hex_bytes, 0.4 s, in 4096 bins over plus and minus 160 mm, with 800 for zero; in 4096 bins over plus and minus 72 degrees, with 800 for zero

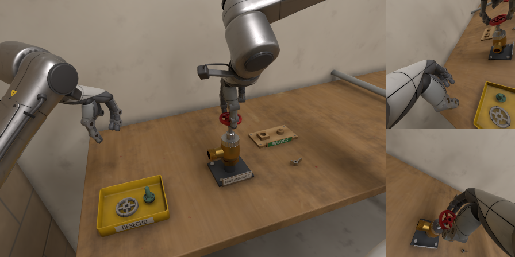R 72 315 522, 0 100 0, -3 0 100, 51, tips 13 17 134, 26 84 135, 7 85 136, -11 47 60. L -241 318 489, 0 100 0, -38 0 -93, 39, tips 14 -23 134, 25 -78 135, 7 -79 135, -11 -44 71. Base. Camera 510, -4 55 83, 100 7 0

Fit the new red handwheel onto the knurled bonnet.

800804855800800800A538008008008008008008008008008008008008008008008008008009F3800800800800800800800800800800800800800800800
